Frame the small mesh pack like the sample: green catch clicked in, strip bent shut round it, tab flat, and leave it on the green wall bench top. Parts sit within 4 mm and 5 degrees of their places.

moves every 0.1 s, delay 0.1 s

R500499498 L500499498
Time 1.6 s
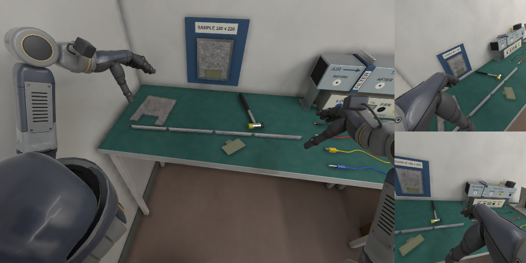C546 R581584336471584545558478578096t515488623i521606624m504606625r487607622l472604602e585615253 L459567366542590512460530413096t515512623i521394624m504394625r487393622l472396602e405595303 E530545

Lm500502500
Li498500500m500519499r500511501l500502501
R501500499 Li496500500m500544485r500542494l502524507
Li495500500m502554462r502563467l506554496
Lm502539457r503549448l507560468
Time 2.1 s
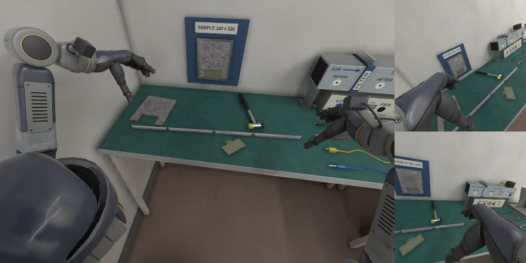C546 R581584336471585545558478579096t515488623i521606624m504606625r487607622l472604602e585615253 L459567366542590512460530413085t515512623i518395624m504430616r487425619l473413608e405595303 E530545

Li498500500m502516471r502521458l505536455
Ll501510466
Lm500501494l500499485
Lm500500495r500500498
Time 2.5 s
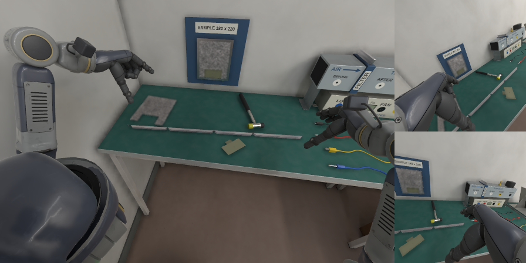C546 R581584336471585545558478579096t515488623i521606624m504606625r487607622l472604602e585615253 L459567366542590512460530413072t515512623i515395624m506457579r490461570l479462564e405595303 E530545

Rm500498500 Lr500500498l500499497
Ri498500500m500481499r500489501l500498501 Lr500500498
Ri496500500m500456485r500458494l502476507 Lr500500498
R500499498i495500500m502446462r502437467l506446496 Ll501500500
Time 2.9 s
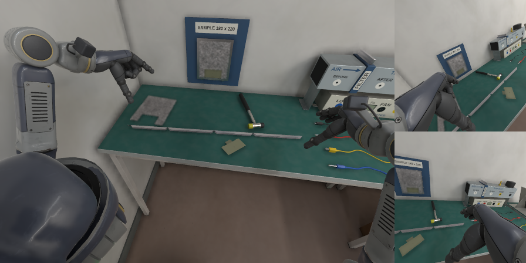C546 R581584336471585545558478579096t515488623i520606624m504592625r487598623l472602604e585615253 L459567366542590512460530413072t515512623i515394624m506456574r490461568l478461560e405595303 E530545

Rm502461457r503451448l507440468 Lr500499499
Ri498500500m502484471l505464455 Lr500499499
Rl501490466
Rm500499494l500501485
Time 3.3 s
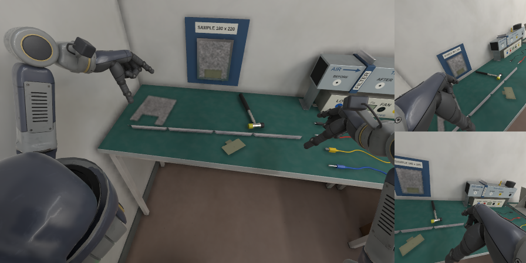C546 R581584336471585545558478578071t515488623i516605624m506544580r490539572l479538569e585615253 L459567366542590512460530413072t515512623i515394624m506456574r490460567l479461560e405595303 E530545

Rm500500495r500501495
Rl500501497
R500499501501498500500e504498498
R499500504501494499500e511496496
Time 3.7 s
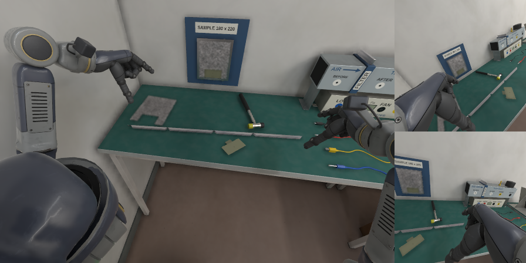C546 R581584336471584545558478579072t515488623i515606624m506544574r490540566l478539560e586614253 L459567366542590512460530413072t515512623i515394624m506456574r490460567l479461560e405595303 E530545

R499501506501491498500e517493494
R500502508501489499500e522491491
R502504508501488500500e526488486 L501499499
R506507506501487502500e530486481
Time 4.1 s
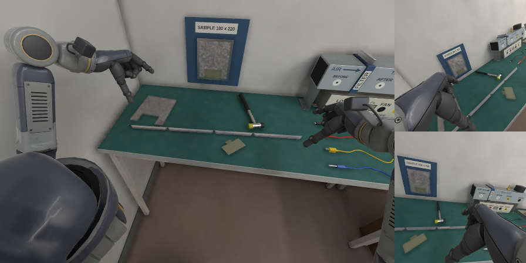C546 R581585340466585541545476586072t515488623i515606624m506544574r490540566l478539560e595610248 L459567366542590512460530413072t515512623i515394624m506456574r490460567l479461560e405595303 E530545

R512510503501488504500e531485477
R519513500500491506500e531484473
R526514497500495508500e529482470
R532515494500499510500e526482467
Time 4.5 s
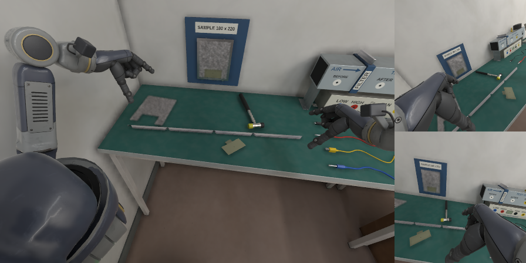C546 R585589341456583535533478592072t515488623i515606624m506544574r490540566l478539560e605605240 L459567366542590512460530413072t515512623i515394624m506456574r490460567l479461560e405595304 E530545

R536514492500502510500e521483468
R538513490501504509500e517485470
R535511489501505508500e513488474
R529509490500505507500e509490480
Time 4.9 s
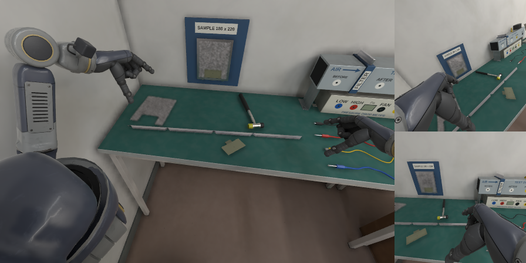C546 R602596338445575537539483591072t515488623i515606624m506544574r490540566l478539560e616597223 L459567366542590512460530413072t515512623i515394624m506456574r490460567l479461560e405595304 E530545

R520505493500504504500e505493487
R510502496500502502500e502497494
Re501499498
R500500499
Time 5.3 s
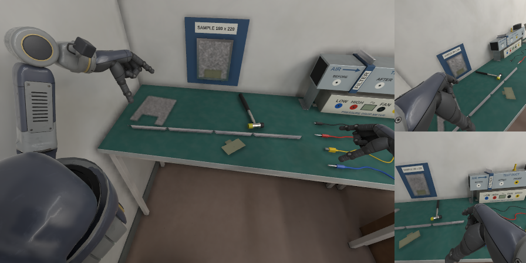C546 R609598336442571540544486589072t515488623i515606624m506544574r490540566l478539560e617595219 L459567366542590512460530413072t515512623i515394624m506456574r490460566l479461560e405595304 E530545

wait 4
R499499498
hold
R499499498
hold
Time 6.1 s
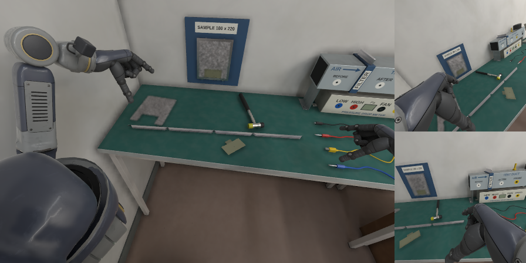C546 R609598336442571540544486589072t515488623i515606624m506544574r490540566l478539560e618594219 L459567366542590512460530413072t515512623i515394624m506456574r490460567l479461560e405595304 E530545

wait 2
R500504499e500504500 L500504498e500504500
R500511499e500511500 L500510498e500511500
R500515499e500516500 L500514499e501515501
R500512499e500514500 L500512499e501513501
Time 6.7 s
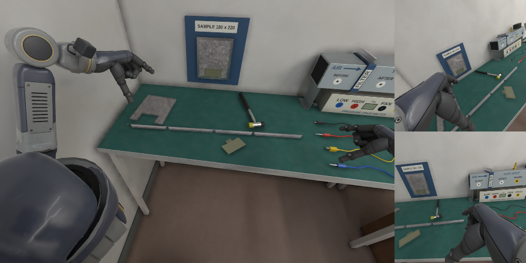C546 R609599336442571540544486589072t515488623i515606624m506544574r490540566l478539560e618595219 L459567366542590512460530413072t515512623i515394624m506456574r490460566l479461560e405595304 E530545

R500505499 L500506499
R500500498
hold
hold
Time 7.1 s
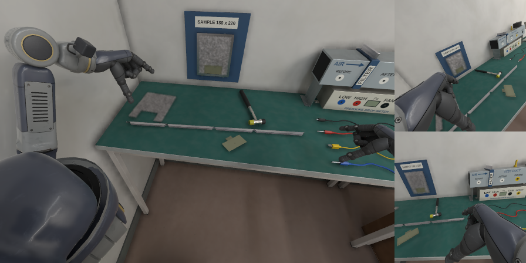C546 R609598336442571540544486589072t515488623i515606624m506544574r490540566l478539560e618595219 L459567366542590512460530413072t515512623i515394624m506456574r490460566l479461560e405595304 E530545

hold
hold
B504499506
B512496518
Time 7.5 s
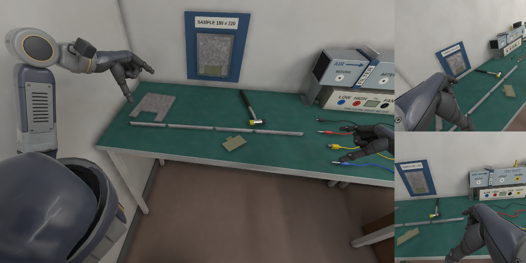C545 R609598336442571540544486589072t515488623i515606624m506544574r490540566l478539560e618595219 L460567366542590512460530413072t515512623i515394624m506456574r490460566l479461560e405595304 E530545

B522493532
R502502502500500500500 B530491545
B537490555
B543488563
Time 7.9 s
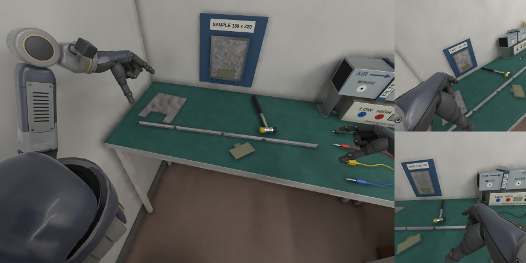C545 R609599336442571540544485589072t515488623i515606624m506544574r490540566l478539560e618595220 L460567367542590512460530413072t515512623i515394624m506456574r490460566l479461560e405595304 E530545

B547488568
B549488572
B549488572
B547487570
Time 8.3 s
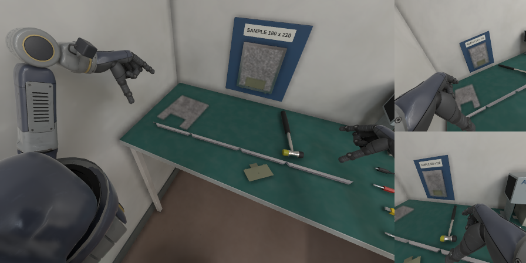C546 R609599336442571540544486589072t515488623i515606624m506544574r490540566l478539560e617595219 L459567366542590512460530413072t515512623i515394624m506456574r490460566l479461560e405595304 E530545

B543488564
B538490557
B531492547
B523493535
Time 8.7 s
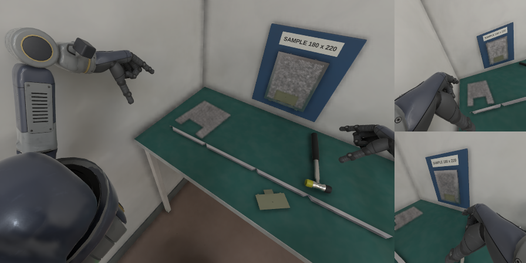C546 R609599335442571540544486589072t515488623i515606624m506544574r490540566l478539560e617595218 L459567366542590512460530413072t515512623i515394624m506456574r490460566l479461560e404595303 E530545

B514495522
B506498509
hold
hold
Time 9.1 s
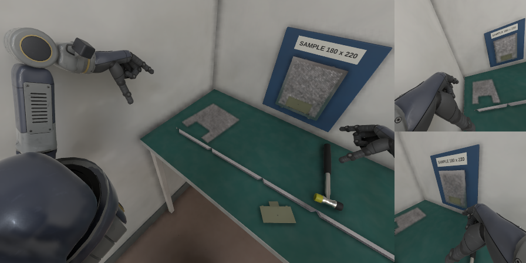C546 R609599335442571540544486589072t515488623i515606624m506544574r490540566l478539560e617595218 L459567366542590512460530413072t515512623i515394624m506456574r490460566l479461560e404595303 E530545

hold
hold
hold
hold
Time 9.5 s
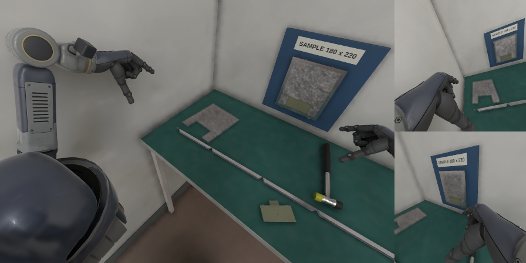C546 R609599336442571540544486589072t515488623i515606624m506544574r490540566l478539560e617595219 L460567366542590512460530413072t515512623i515394624m506456574r490460566l479461560e405595303 E530545

hold
hold
E491502
E468508
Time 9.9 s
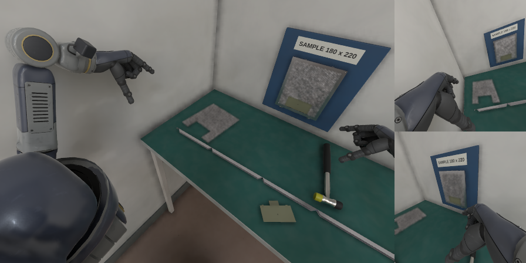C546 R608599337442571540543485589072t515488623i515606624m506544574r490540566l478539560e618595220 L458567366542590512461530413072t515512623i515394624m506456574r490460566l479461560e405595303 E530546

E437516
E412522
E404524
E419521
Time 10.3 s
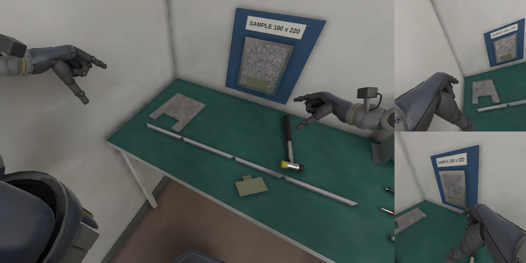C550 R569597367432571519513486598072t515488623i515606624m506544574r490540566l478539560e615593259 L418566347536590525490530405072t515512623i515394624m506456574r490460566l479461560e387594270 E511550

E449513
hold
hold
hold
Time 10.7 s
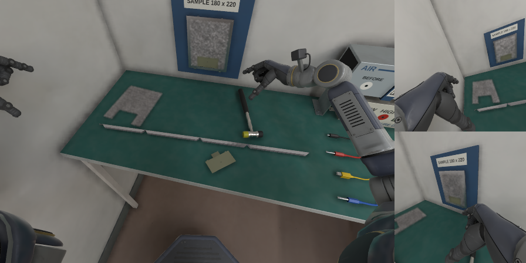C553 R545596377430571507495486599072t515488623i515606624m506544574r490540566l478539560e608593279 L399565331531590531507530405072t515512623i515394624m506456574r490460566l479461560e382593250 E501553

hold
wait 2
R497501497500500499500t500505501i500496501
R494503495499501497500t500512502i500489502
R492505493499502496500t500513501i500487501
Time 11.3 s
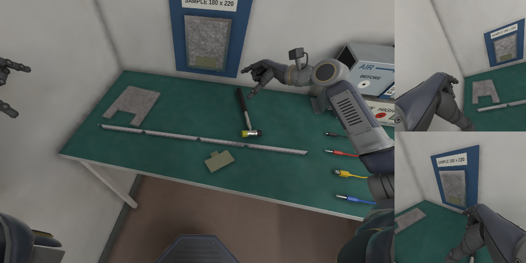C553 R543597377431572507495486599067t515491624i515602625m506544574r490540566l478539560e608592280 L399565331531590531507530405072t515512623i515394624m506456574r490460566l479461560e382593250 E501553

R490507492499502495500t500511498i500487495
R487508490499502493500t500510492i500489489
R486509489499502492500t500511485i501488483
R485510489498503492500t501510485i501490488
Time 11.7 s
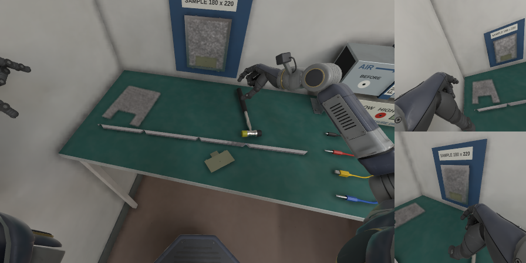C553 R538601374438578508497488599040t515508620i516583617m506544574r490540566l478539560e609591280 L399565331531590531507530405072t515512623i515394624m506456574r490460566l479461560e382593250 E501553

R484511489498503492500t501511490i501490494
R483511488498502492500t501512496i501490499e498492509
R483511488498502492500t501510498i501494499
R484511488498503491500t501508499i501495500
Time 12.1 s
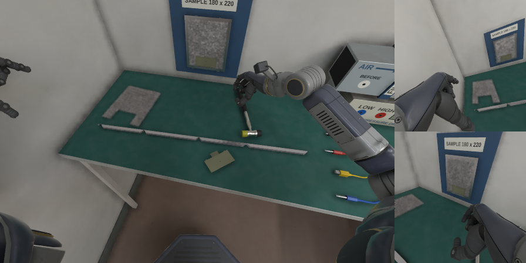C553 R532606369449586507500491600019t517522607i517570608m506544574r490540566l478539560e608588283 L399565331531590531507530405072t515512623i515394624m506456574r490460566l479461560e382593250 E501553

R484511488498503491500t500501498i501494497m500500499r500500499l501500499
R484511488498503492500t499495500i500497500m501500500r499500500l501500500
R483511488498503492500t500500501m500500501r500500501
R483511488498503492500m500500501r500500501
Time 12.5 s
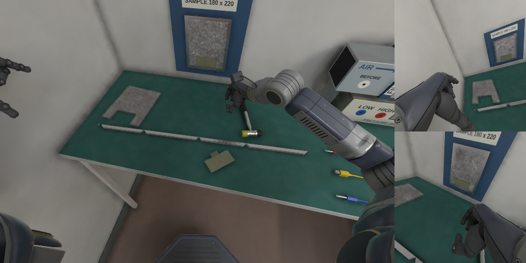C553 R525612364461592507504495600015t517524606i518565607m507544574r490540566l479539559e605587289 L399565331531590531507530405072t515512623i515394624m506456574r490460566l479461560e382593250 E501553

R484511488498502492500t501504500e488493517
R484511489498502491500t500507497i501493497m500500498r500500498l500500499
R484511489498503491500t500501499i500501500m500500499r500500499l500499500 L501499499
R484511488498503492500i500502501l500500501
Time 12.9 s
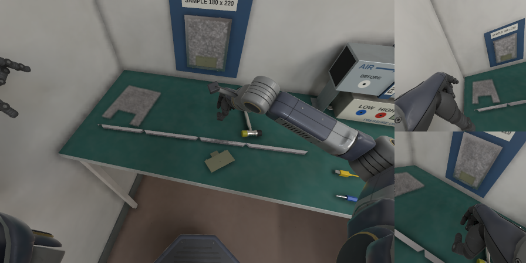C553 R517617359473596505507497600008t517530605i518562606m506544573r490540566l479539559e598584297 L399565331531590531507530405072t515512623i515394624m506456574r490460566l479461560e382593250 E501553

R484511488499503492500t500498501m500500501r500500501l500500501
R484511488499503491500
R484511489498503492500
R485511489498502493500
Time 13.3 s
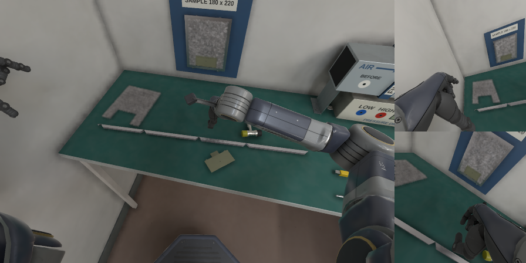C553 R510622354486599504512498599011t517528606i518565608m506543574r490540566l479539560e588584304 L399565331531590531507530405072t515512623i515394624m506456574r490460566l479461560e382593250 E501553

R487510490498502493500e478495513
R489509491498502494500
R491507492499502495500
R493505494499501496500
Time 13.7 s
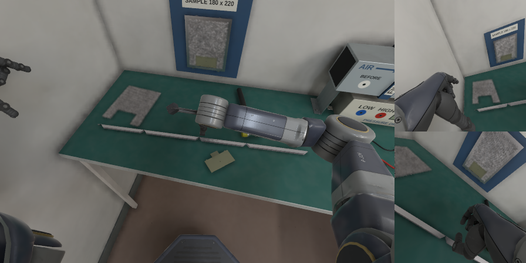C553 R505627351496600501515500599011t517528606i518565608m506543574r490540566l479539560e580583308 L399565331531590531507530405072t515512623i515394624m506456574r490460566l479461560e382593250 E501553

R495504496499501497500
R498502497
hold
hold
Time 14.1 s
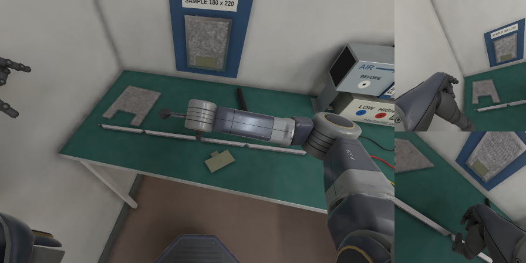C553 R503628349500600500516500599011t517528606i518565608m506543574r490540566l479539560e577583310 L399565331531590531507530405072t515512623i515394624m506456574r490460566l479461560e382593250 E501553

R501499499
R501501499
R501511499
R501521499
R501522499e499507497
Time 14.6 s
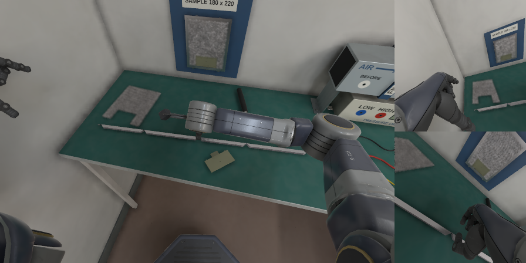C553 R503632349500600500516500599011t517528606i518565608m506543574r490540566l479539560e577586309 L399565331531590531507530405072t515512623i515394624m506456574r490460566l479461560e382593250 E501553

R501518499
R501514499
R501511499
R501506499
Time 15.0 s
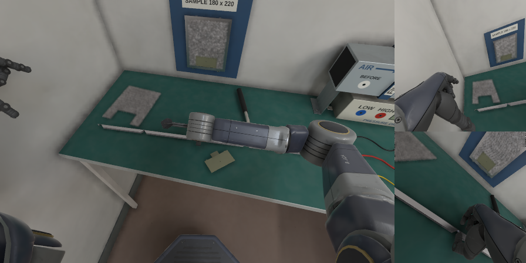C553 R503640349500600500516500599011t517528606i518565608m506543574r490540566l479539560e577588307 L399565331531590531507530405072t515512623i515394624m506456574r490460566l479461560e382593250 E501553

R501502499
hold
R501500499500500499500
hold
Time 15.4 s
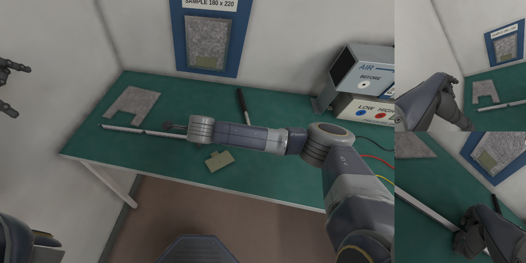C553 R503641349500600500516500599011t517528606i518565608m506543574r490540566l479539560e577588307 L399565331531590531507530405072t515512623i515394624m506456574r490460566l479461560e382593250 E501553

R501499499500500500500i499501500
R501500499
R501501499
R501503499
hold
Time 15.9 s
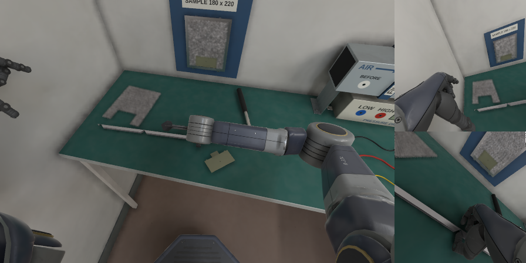C553 R503641349500600500516500599011t517528606i518566607m506543574r490540566l479539560e577589307 L399565331531590531507530405072t515512623i515394624m506456574r490460566l479461560e382593250 E501553

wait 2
R501501499i499500502
R501499499t500504501i500497502
Ri500496501
Rt500504500i500495500
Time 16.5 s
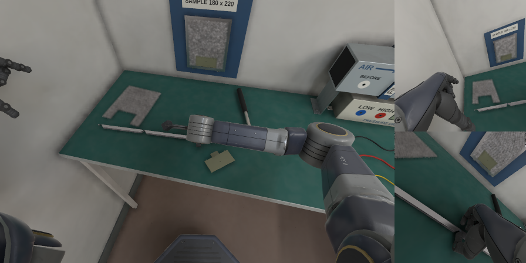C553 R503641349500600500516500599007t517531607i518563608m506543574r490540566l479539560e577588307 L399565331531590531507530405072t515512623i515394624m506456574r490460566l479461560e382593250 E501553

R501500498i500495500
Rt500502500i500495500
Rt500502500i500495500
Rt500502500i500495500
